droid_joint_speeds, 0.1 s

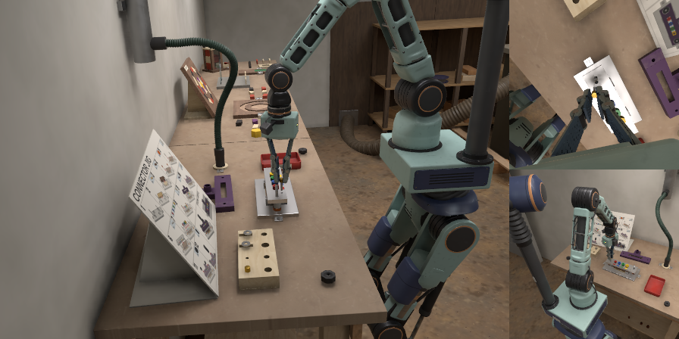R joints -11 19 -4 121 2 40 -70, 429 51 974, 0 0 -100, 97 -26 0, 11. Torso joints 398. Base. Camera 515 1208 1503, -1 -92 -40, -100 3 -5

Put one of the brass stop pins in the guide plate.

[0.00, 0.02, 0.00, -0.02, 0.00, 0.00, 0.00, 0.95, 0.000, 0.000, 0.000, 0.00]
